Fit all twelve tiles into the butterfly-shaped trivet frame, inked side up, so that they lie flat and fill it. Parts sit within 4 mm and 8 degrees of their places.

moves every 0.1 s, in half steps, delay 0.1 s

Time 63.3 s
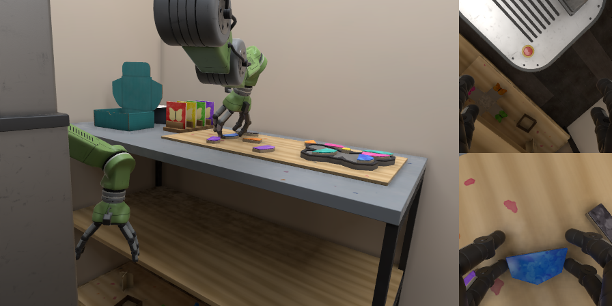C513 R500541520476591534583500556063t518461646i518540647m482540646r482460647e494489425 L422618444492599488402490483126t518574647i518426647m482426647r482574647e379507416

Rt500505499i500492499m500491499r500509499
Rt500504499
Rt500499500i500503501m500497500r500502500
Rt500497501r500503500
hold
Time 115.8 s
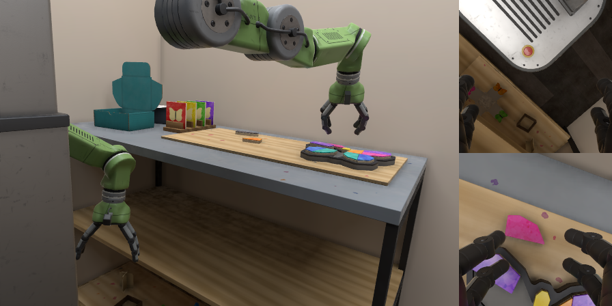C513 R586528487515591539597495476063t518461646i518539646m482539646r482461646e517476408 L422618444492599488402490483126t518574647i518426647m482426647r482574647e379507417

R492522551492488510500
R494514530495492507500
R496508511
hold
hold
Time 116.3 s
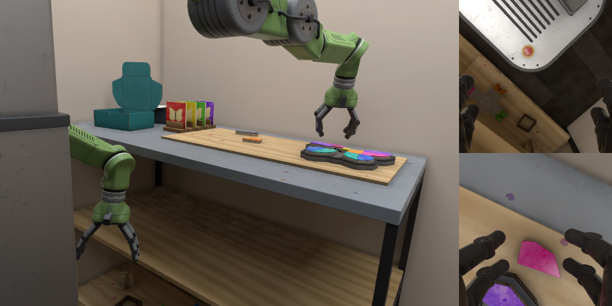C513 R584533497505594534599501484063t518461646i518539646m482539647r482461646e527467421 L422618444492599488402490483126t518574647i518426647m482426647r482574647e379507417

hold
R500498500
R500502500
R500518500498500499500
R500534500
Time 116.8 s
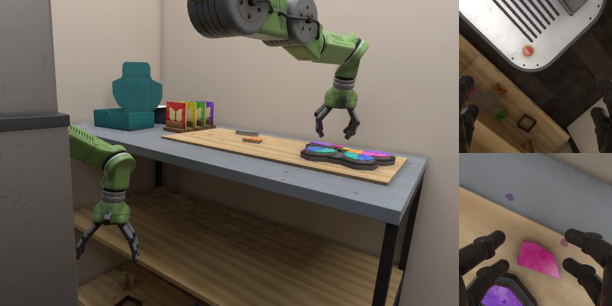C513 R584534497505594534599500484063t518461646i518539646m482539647r482461646e527468421 L422618444492599488402490483126t518574647i518426647m482426647r482574647e379507417

R500536500
R499528497
R499514497501500498500
hold
hold
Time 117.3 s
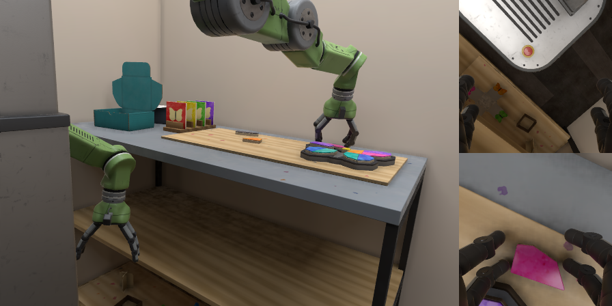C513 R585541497506594533599500484063t518461646i518539646m482539647r482461646e527470422 L422618444492599488402490483126t518574647i518426647m482426647r482574647e379507417

Rt500503500i500497500m500497500r500503500
Rt500505500i500495500m500495500r500505500
hold
Rt500505500i500495500m500495500r500505500
Rt500501500i500499500m500499500r500502500
Rt500504499i500493499m500493499r500507499
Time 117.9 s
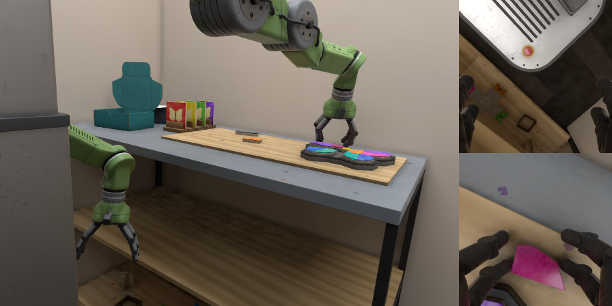C513 R585541497506594533599500484053t518466646i518535646m482535647r482465646e527470422 L422618444492599488402490483126t518574647i518426647m482426647r482574647e379507417

Rt500504499m500493499r500507499
Rt500505500i500493499m500492499r500508499
Rt500503500r500508499
hold
Rt500497501i500504501m500498500r500503500
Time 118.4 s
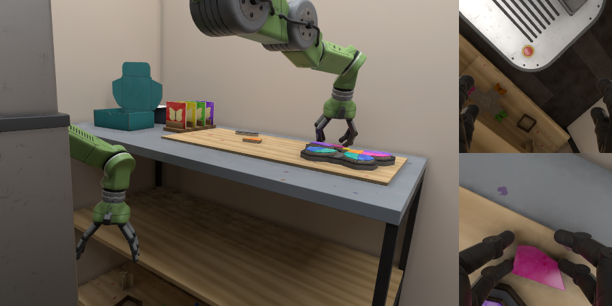C513 R585541497506594533599500484040t518471646i518527645m482533646r482467646e527470422 L422618444492599488402490483126t518574647i518426647m482426647r482574647e379507417

Rt500497501
Rm500497500
Rr500504500
Rm500496500r500505500
Rm500495500
Rr500506500
hold
Rm500494499r500507499
hold
Rr500507499
Rm500493499r500508499
R498496499
R498484499m500492498r500508498
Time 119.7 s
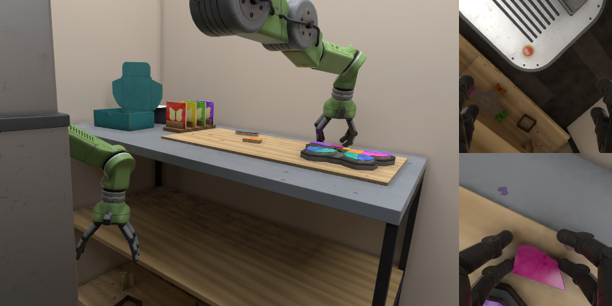C513 R585541497506594533599500484046t518469647i518531646m482533647r482467647e527470422 L422618444492599488402490483126t518574647i518426647m482426647r482574647e379507417

R499468497r500508498
R495458496500490500500r500509498
R492458493500478500500m500491498e504490495
R487462488500462500500e507492494
R483470484500448500500r500509498e512500496 Le502498501
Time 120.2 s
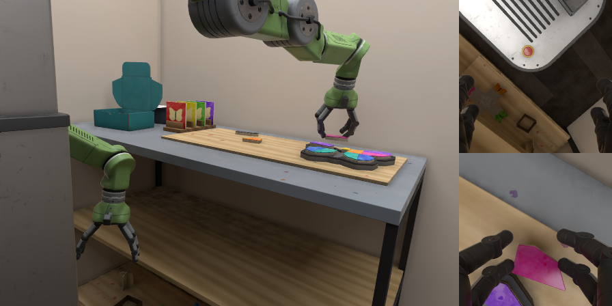C513 R583533497502594534600499495046t518469647i518531646m482533647r482467647e527468421 L422618444492599488402490483126t518574647i518426647m482426647r482574647e379507417

R480482481500436500500r500510498e516502498 Le504496501
R477492478500428500500m500490498
R476496475500424500500
R476498475500424500500r500510498
R476498473499424502500m500489498r500511498
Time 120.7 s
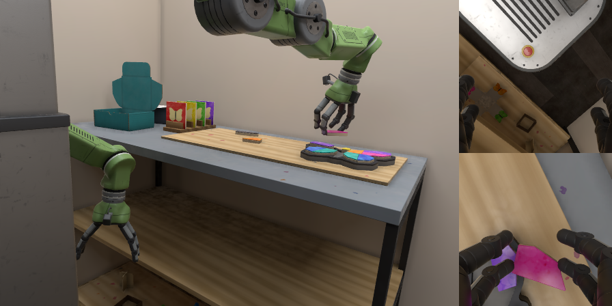C513 R577530491483594529583498555046t518469647i518531646m482533647r482467647e531467421 L422618444492599488402490483126t518574647i518426647m482426647r482574647e379506417

R476496473499424502500
R478498474500426500500
R479498472500426500500m500488498
R477496471500426500500r500512498
R480496470500424500500
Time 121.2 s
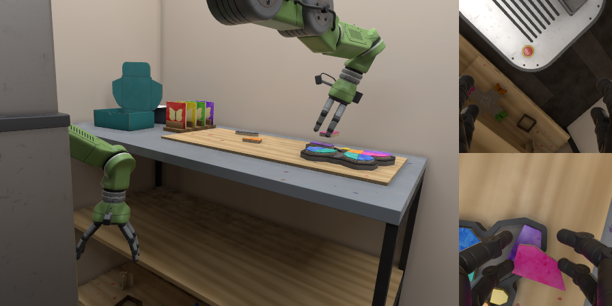C513 R571530484468594511527498596046t518469647i518531646m482533647r482467647e535462424 L422618444492599488402490483126t518574647i518426647m482426647r482574647e379506417

R480498470500424500500m500487498
R482498471500426500500
R483498472500426500500r500513498
R485498472500426500500
R485504472500424500500m500487497r500514497
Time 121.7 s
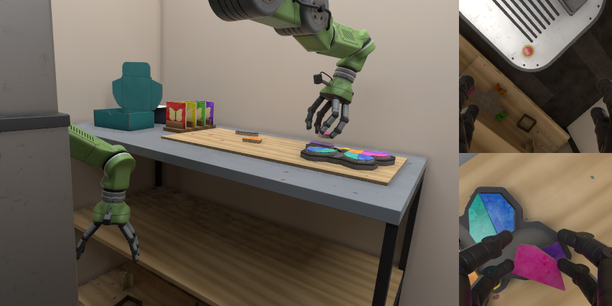C513 R567529476468594488458497591046t518469647i518531646m482532647r482467647e534461428 L422618444492599488402490483126t518574647i518426647m482426647r482574647e379506417

R486508475500428500500
R489512478498438499500m500486497
R492516484498448499500r500514497
R494514487499464502500
R495510491499478502500r500515497
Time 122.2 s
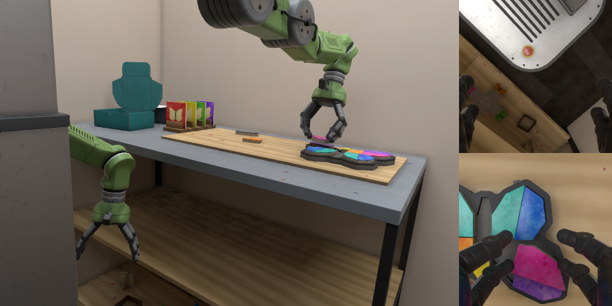C513 R565533470480594472415497552046t518469647i518531646m482532647r482467647e528467429 L422618444492599488402490483126t518574647i518426647m482426647r482574647e379506417

R496504494500490500500m500485497
R497500497
hold
hold
R498500499t500497500i500503500m500487497r500513497
R498504499500498500500
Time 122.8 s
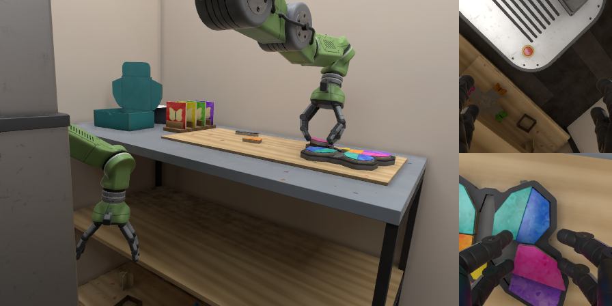C513 R565534469481594471411497546046t518469647i518531646m482532647r482467647e526470429 L422618444492599488402490483126t518574647i518426647m482426647r482574647e379506417

R496508499t500498500m500488497
R496514499501500498500r500512497
R499514497
R499510497m500488497
R498502499500502500500m500489497
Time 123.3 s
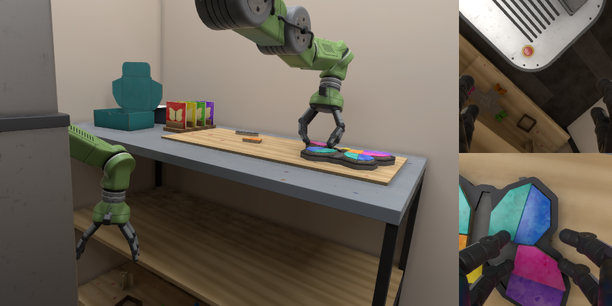C513 R564537469482594471411497546051t518466647i518534646m482533646r482467647e526472429 L422618444492599488402490483126t518574647i518426647m482426647r482574647e379506417

R498500499500504500500r500511497
Rm500489498
Rm500489498
hold
Rm500490499r500510498
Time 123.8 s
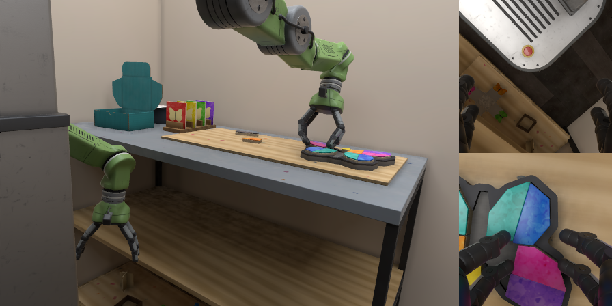C513 R564538470481594471412497547051t518466647i518534646m482533646r482467646e526471429 L422618444492599488402490483126t518574647i518426647m482426647r482574647e379506417

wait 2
R497500497t500495500i500506500m500496500r500504499
R498500495500502500500t500493500i500507500m500499500r500500499
Rm500501500r500499500
Rm500502500r500498500
R497498497i500502500m500503500r500498500
Rm500505500r500497500
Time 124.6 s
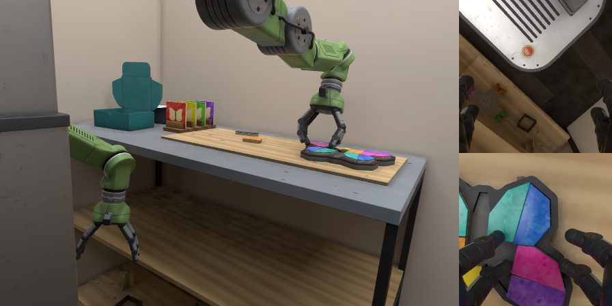C513 R564538469481594472412497548064t518460647i518540646m482534646r482465646e526472428 L422618444492599488402490483126t518574647i518426647m482426647r482574647e379506417

Rm500505501r500495501
Rm500505500r500495501
hold
Rm500502500
R498494499
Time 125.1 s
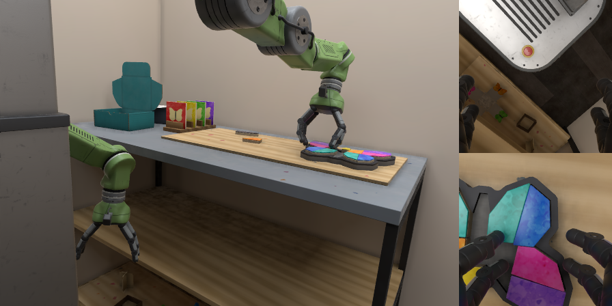C513 R564538469481594471412497548066t518459647i518541646m482540646r482460647e526472428 L422618444492599488402490483126t518574647i518426647m482426647r482574647e379506417

R498476499
R499460497500498500500
R497464492497490501500e497474501
R496480490497480503500e495484502
R493492484496466505500e490490503 Le497508497
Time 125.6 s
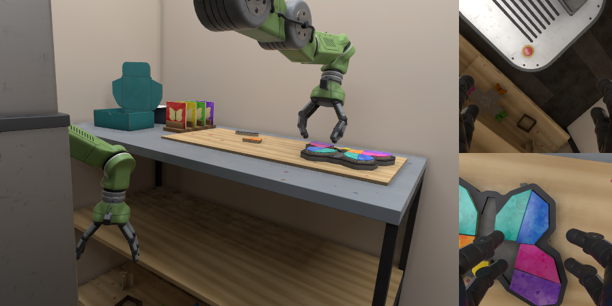C513 R564532469482594470411497545066t518459647i518541646m482541647r482459647e526468428 L422618444492599488402490483126t518574647i518426647m482426647r482574647e379506417

R494498478493452506500e485500500
R494500478493450506500e483508500
R493502480493454506500e481512499
R493504484494466504500e486510498 Le500504500
R497502492496480500500e491504501
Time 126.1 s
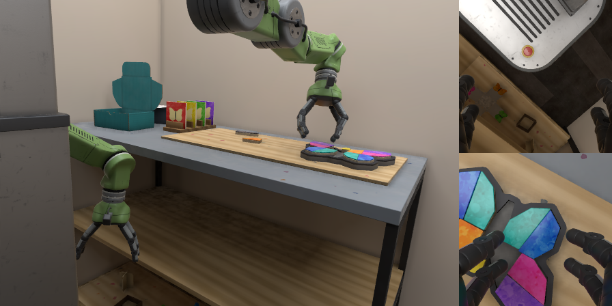C513 R563531464491591460401493507066t518459647i518541646m482541647r482459647e522469428 L422618444492599488402490483126t518574647i518426647m482426647r482574647e379506417

R498502495497490501500
hold
hold
hold
R499514497499500497500
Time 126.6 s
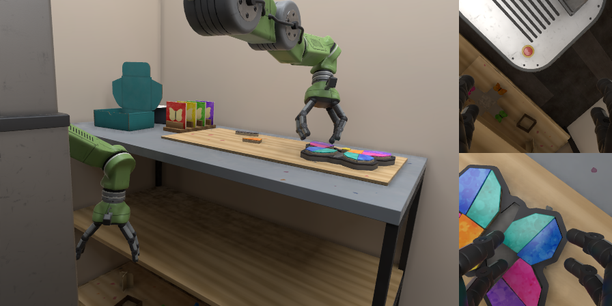C513 R563532463494590458400492498066t518459647i518541646m482541647r482459647e520469428 L422618444492599488402490483126t518574647i518426647m482426647r482574647e379507416

R499526497
R498526499
R498516499
R496508500
hold
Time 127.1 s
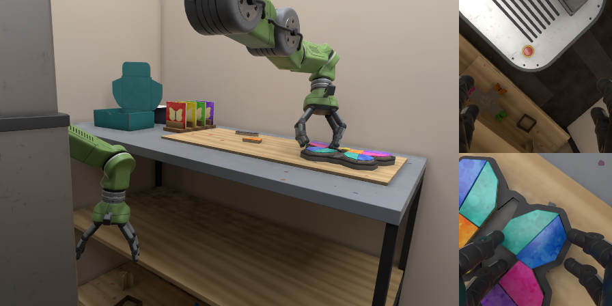C513 R563537463495590457400493498066t518459647i518541646m482541647r482459647e520473428 L422618444492599488402490483126t518574647i518426647m482426647r482574647e379507416

R496500500
R495500502
hold
hold
R500500496
R500500494r500501500
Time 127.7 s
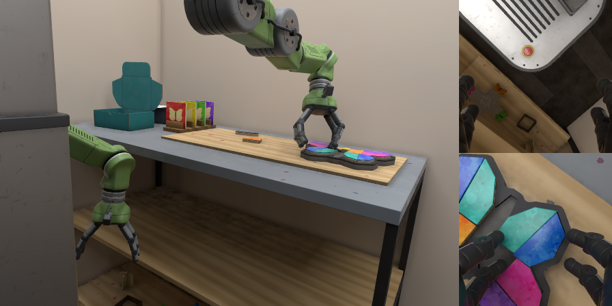C513 R562537463495590457400493498066t518459647i518541646m482541647r482458647e520473428 L422618444492599488402490483126t518574647i518426647m482426647r482574647e379507417

hold
hold
R500476496t500503500i500497500m500497500r500503500
R499454497500502500500t500508500i500492500m500492500r500508500
R491452505503512499500t500504500i500496500m500496500r500504500
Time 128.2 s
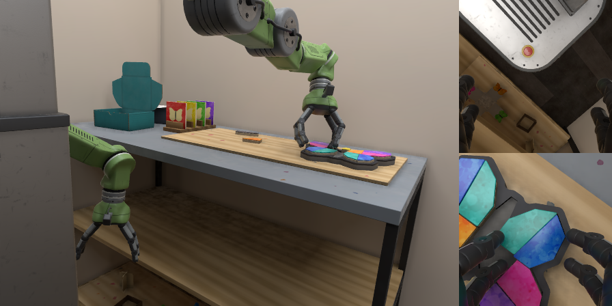C513 R563536463495590457400493497065t518460647i518541646m482541647r482459647e520472428 L422618444492599488402490483126t518574647i518426647m482426647r482574647e379507416

R480466511503522499500t500504499i500493499m500493499r500507499
R468476521504538500500t500502500i500498500m500498500r500502500
R457480532505554498500t500505500i500495500m500495500r500505500e503470510
R449486542503566497500i500496501m500496501r500504501e500484511
R440494547501572498500t500502500i500497500m500497500r500503500e499492513
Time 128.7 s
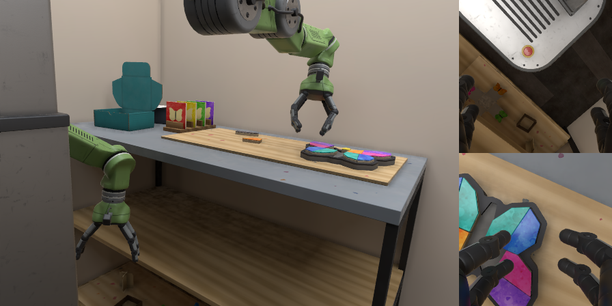C513 R556527468486592463403495525050t518467647i518533646m482533646r482467646e520463429 L422618444492599488402490483126t518574647i518426647m482426647r482574647e379507416

R437498550501576498500t500505499i500492499m500492499r500508499e496496511
R439498551501576498500t500501500i500499500m500498500r500502500e491506505
R439498551501576498500t500505499i500494499m500494499r500506499e487514499
R440500551500576500500t500499501i500502501m500502501r500498501e483520495
R442498554501578498500r500498500e477518493
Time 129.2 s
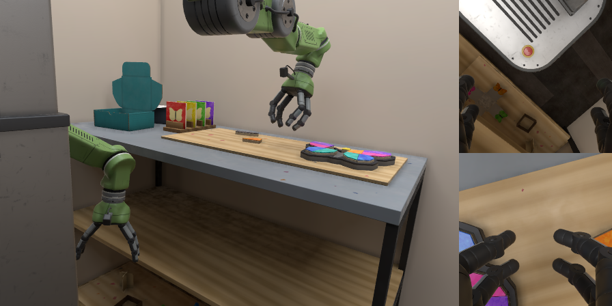C513 R540526482468593480442497581040t518472646i518527646m482527646r482473646e517463431 L422618444492599488402490483126t518574647i518426647m482426647r482574647e378507416

R442500554499578497500e471518491
R442506554499576497500t500499500m500502500e468520489
R444516553499574497500e468526489
R453522546499566497500e470526490
R463526537501554498500e475524492
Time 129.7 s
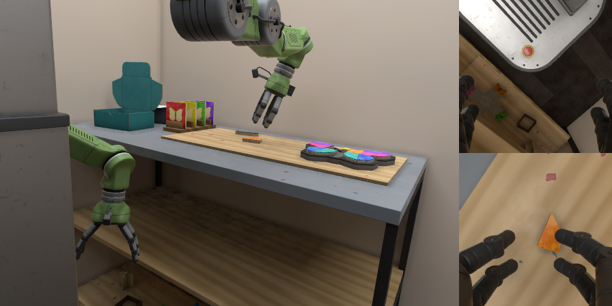C513 R524528498465593503509500600042t518471647i518529647m482529647r482471646e509468428 L422618444492599488402490483126t518574647i518426647m482426647r482574647e379507416

R474522526501536498500e483522495 Le500498500
R485516516501522498500
hold
R498502499
hold
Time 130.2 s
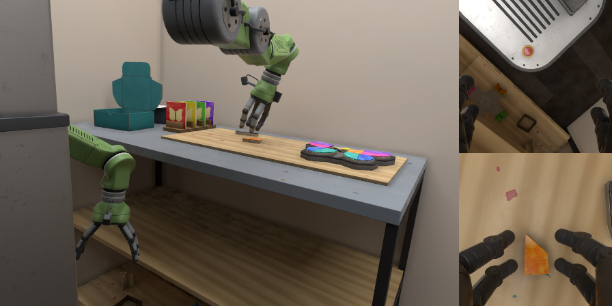C513 R518533505468594513539500592042t518471647i518529647m482529647r482471646e505473427 L422618444492599488402490483126t518574647i518426647m482426647r482574647e379507416

hold
hold
R501498498500502500500
R501510498
R499530497
R499538497
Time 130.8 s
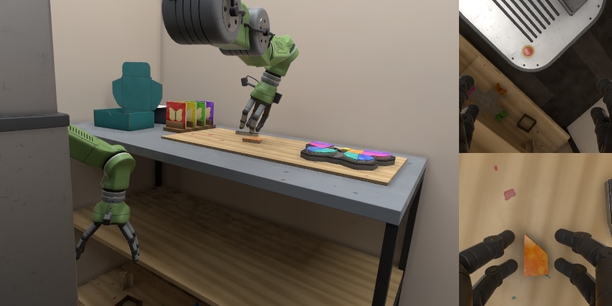C513 R518535505469594513540500592042t518471647i518529647m482529647r482471646e505473427 L422618444492599488402490483126t518574647i518426647m482426647r482574647e379507416

R499532497
R501518498
hold
R499500497
hold
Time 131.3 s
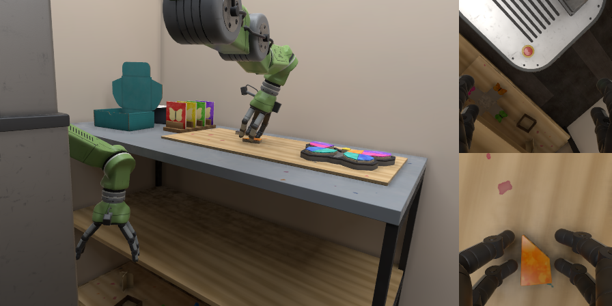C513 R518541505469594513540500592042t518471647i518529647m482529647r482471646e505476427 L422618444492599488402490483126t518574647i518426647m482426647r482574647e379507416

hold
Rt500503500i500497500m500497500r500502500
Rt500505500i500494500m500495500r500504500
Rt500505500m500495500r500504500
Rt500505500i500494500m500495500r500504500
Rt500504500m500495500r500504500
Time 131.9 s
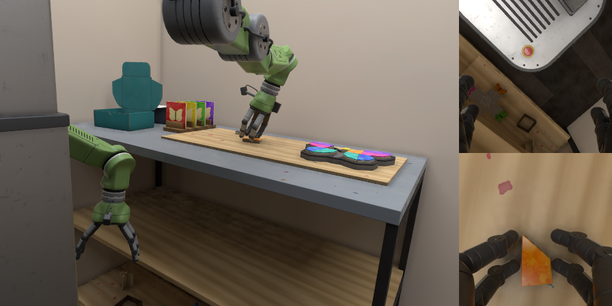C513 R518541505469594513540500592032t518476647i518524647m482525647r482474646e505476427 L422618444492599488402490483126t518574647i518426647m482426647r482574647e379507416

Rt500502499i500497499m500497499r500501500
Rt500504499i500494498m500493498r500506499
Rt500503499i500494498m500493498r500506498
Rt500504499i500494498m500492498r500508498
hold
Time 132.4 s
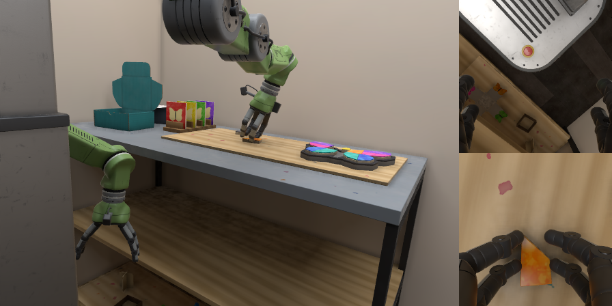C513 R518541505469594513540500592020t518481646i518517645m482523646r482476646e505476427 L422618444492599488402490483126t518574647i518426647m482426647r482574647e379507416

Rt500498501i500505502m500498500r500503500
R501494498m500497500r500504500
R501482498t500497501
R501468498500502500500m500496500r500505500
R509460493500510500500m500495499r500505500
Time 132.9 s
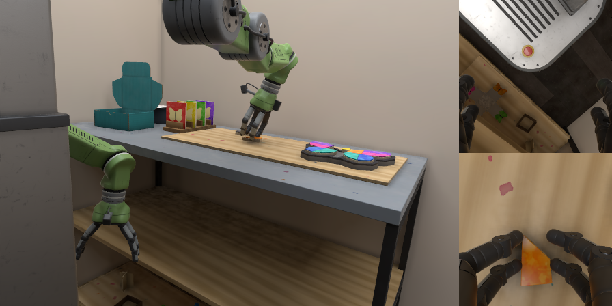C513 R518539505469594514540500592025t518480646i518520647m482524647r482476647e505476427 L422618444492599488402490483126t518574647i518426647m482426647r482574647e379507416

R521458485497520501500m500494499r500506499
R538462476497536503500
R552470467496550505500m500493498r500507498
R566482460494560504500
R574490456494568504500m500492498r500507498
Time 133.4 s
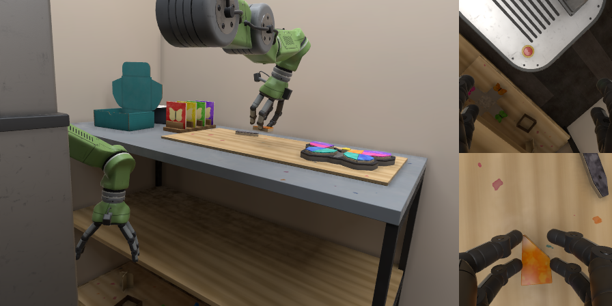C513 R528529500472594521567503575025t518479646i518520647m482524647r482477648e506473421 L422618444492599488402490483126t518574647i518426647m482426647r482574647e379507416

R579496454495572507500r500508498
R580498452497572507500m500492498
R579500450497570507500m500491497r500508497e509512461
R577500449498570506500r500509497e508510464
R579498450498570506500m500490497e507506466
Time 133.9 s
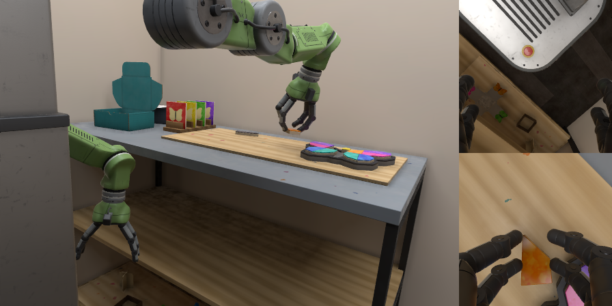C513 R550529487484593532598511517025t518479646i518520647m482523647r482477647e510474410 L422618444492599488402490483126t518574647i518426647m482426647r482574647e379507416

R577498449500570506500e506504468
R576506446501572507500r500510497e506508470
R576510446502570505500m500490497e505508472
R565514451502560505500m500489497e505508478
R552516461501550503500r500511497e502508484
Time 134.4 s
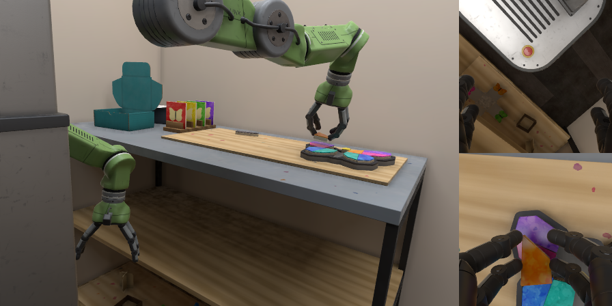C513 R571531474501592538587518454025t518479646i518521647m482523647r482477647e511476401 L422618444492599488402490483126t518574647i518426647m482426647r482574647e379507417

R535514473502534501500r500511496e500508489
R519510484502520501500m500488497e500506494
R508504490500510500500r500512496e499504497
Rm500487496
hold
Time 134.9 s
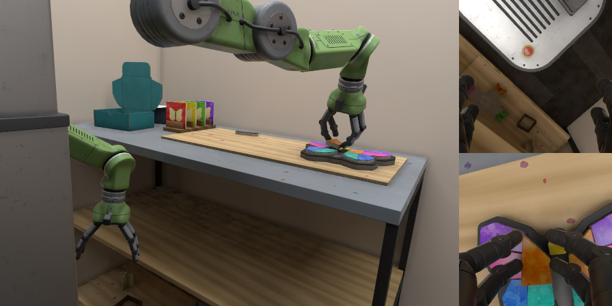C513 R579534468508592538573520435025t518479646i518521647m482523647r482477647e512478398 L422618444492599488402490483126t518574647i518426647m482426647r482574647e379507416

Rr500512496
Rm500486496r500513496
Rt500497500i500503500m500489496r500510497
R497500501
R497504501
R498510499r500510497
R498512499501500498500r500509497
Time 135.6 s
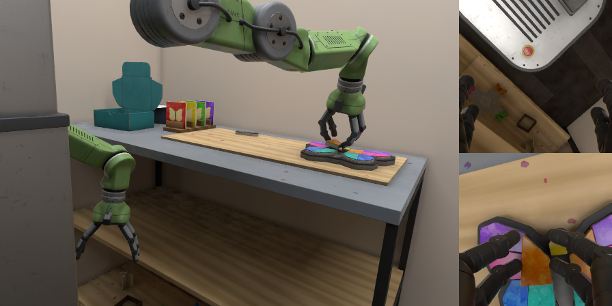C513 R579534469508592538574520435031t518477646i518523647m482523647r482477647e512478398 L422618444492599488402490483126t518574647i518426647m482426647r482574647e379507416

R498510499m500490496
R496506499500498500500
R496502499500496500500
R496500499500496500500m500491497
hold
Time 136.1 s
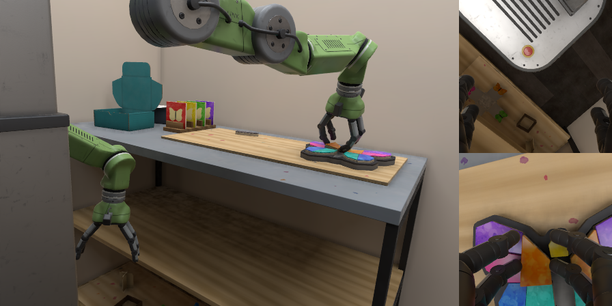C513 R578537469508592538575520436031t518476646i518523647m482523646r482477646e512479398 L422618444492599488402490483126t518574647i518426647m482426647r482574647e379507416

Rm500491498
hold
hold
R499500497498498499500t500494500i500506500m500497499r500502498
R499498497498496499500m500498499r500501498
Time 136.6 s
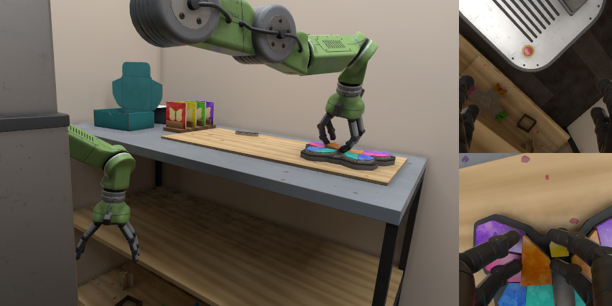C513 R578537469508592538575520437031t518476646i518523647m482523646r482477646e512479398 L422618444492599488402490483126t518574647i518426647m482426647r482574647e379507416

Rm500499499r500500499
Rm500500499r500500499
Rm500501500r500499500
Rm500502500r500499500
Rm500502500r500498501
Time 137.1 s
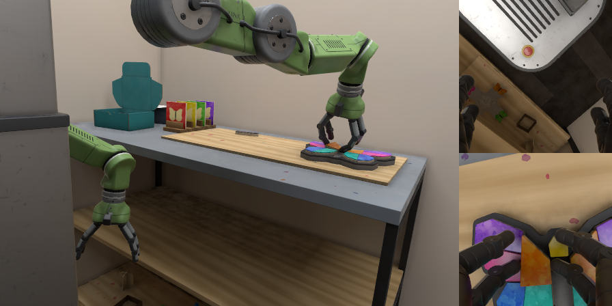C513 R578537469507592538576519438043t518470646i518529647m482524645r482475645e512479398 L422618444492599488402490483126t518574647i518426647m482426647r482574647e379507416

Rm500504501r500496501
Rm500504501
hold
R499496497
R499476497
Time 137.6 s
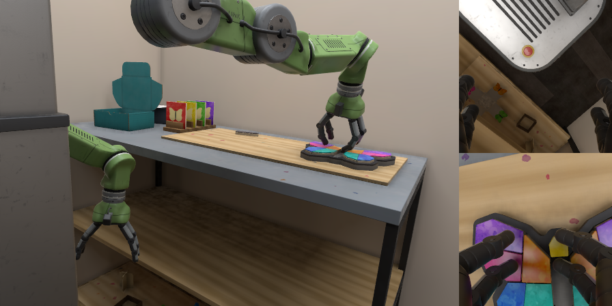C513 R578536469507592538576519438043t518470646i518529647m482528646r482471646e512479398 L422618444492599488402490483126t518574647i518426647m482426647r482574647e379507416

R499460497
R498468499
hold
hold
hold
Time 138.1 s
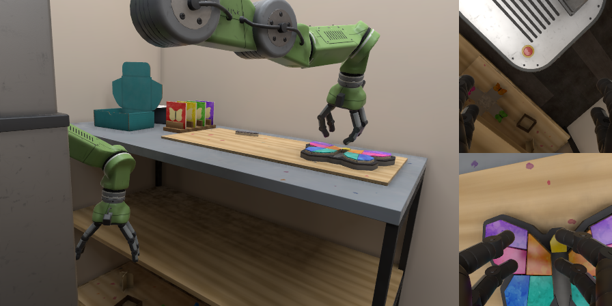C513 R578531468507592538576519438043t518470646i518529647m482529647r482471646e512476398 L422618444492599488402490483126t518574647i518426647m482426647r482574647e379507416

R488486513501498498500t500497500i500503500m500503500r500496501
R474474526501496498500t500492500i500509500m500509500r500491501
R457474547500494496500t500487500i500514500m500514500r500486500
R443480566499492493500t500483500i500517500m500517500r500483500
R430486582499490493500t500482500i500518500m500519500r500481500
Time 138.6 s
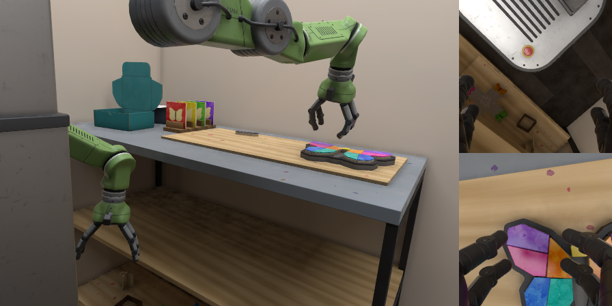C513 R572527476508592538579517441063t518460647i518539647m482539647r482461647e510475400 L422618444492599488402490483126t518574647i518426647m482426647r482574647e379507416

R423494590499488493500t500487500i500514500
R420498593499488493500
R420496593500488494500
R420496593501488492500
R420498593501488492500
